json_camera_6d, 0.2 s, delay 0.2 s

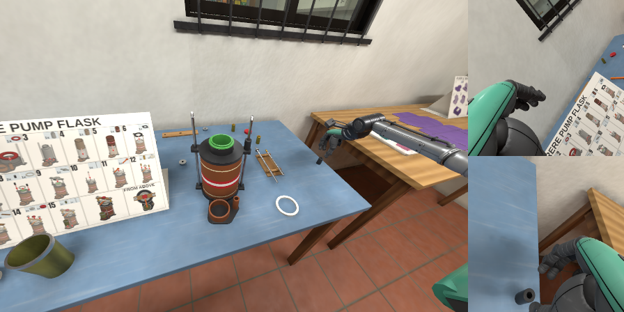R 403 -22 693, -8 77 64, 13 -63 77, 38, tips 14 20 125, 24 73 126, 6 73 125, -10 40 66, -21 39 59. L -454 -94 56, 3 50 87, -30 83 -46, 96, tips 15 12 123, 21 -106 124, 4 -106 125, -13 -107 122, -28 -104 102. Base. Head -19 27. Camera 469, 8 -76 -64
{"right": {"position": [0.403, -0.022, 0.693], "rotation": [-0.988, -0.145, 0.047, 0.129, -0.627, 0.768], "gripper": 0.038, "thumb": [0.014, 0.020, 0.125], "index": [0.024, 0.073, 0.126], "middle": [0.006, 0.073, 0.125], "ring": [-0.010, 0.040, 0.066], "little": [-0.021, 0.039, 0.059]}, "left": {"position": [-0.454, -0.094, 0.056], "rotation": [0.953, 0.247, -0.177, -0.302, 0.833, -0.464], "gripper": 0.096, "thumb": [0.015, 0.012, 0.123], "index": [0.021, -0.106, 0.124], "middle": [0.004, -0.106, 0.125], "ring": [-0.013, -0.107, 0.122], "little": [-0.028, -0.104, 0.102]}, "base": [0.000, 0.000, 0.000], "head": [-0.327, 0.474]}

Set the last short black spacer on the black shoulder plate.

{"right": {"position": [0.403, -0.013, 0.698], "rotation": [-0.988, -0.144, 0.048, 0.129, -0.628, 0.767], "gripper": 0.038, "thumb": [0.015, 0.020, 0.125], "index": [0.024, 0.073, 0.126], "middle": [0.006, 0.073, 0.125], "ring": [-0.010, 0.040, 0.065], "little": [-0.021, 0.039, 0.059]}, "left": {"position": [-0.454, -0.094, 0.056], "rotation": [0.953, 0.247, -0.177, -0.302, 0.833, -0.464], "gripper": 0.096, "thumb": [0.015, 0.012, 0.123], "index": [0.021, -0.106, 0.124], "middle": [0.004, -0.106, 0.125], "ring": [-0.013, -0.107, 0.122], "little": [-0.028, -0.104, 0.102]}, "base": [0.000, 0.000, 0.000], "head": [-0.326, 0.474]}
